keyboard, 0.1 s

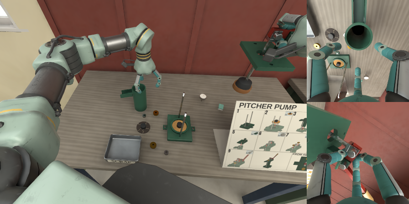R 337 157 398, 11 24 97, 2 -97 23, 13, tips 0 -33 148, 3 -2 143, -7 -2 143. L -37 494 555, 3 100 0, -44 1 90, 91, tips 0 54 147, 46 -27 147, -46 -27 147. Base. Head 26 48. Camera 672, 0 75 66, 100 0 0

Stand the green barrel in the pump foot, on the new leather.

R> a1 z13 L> a7
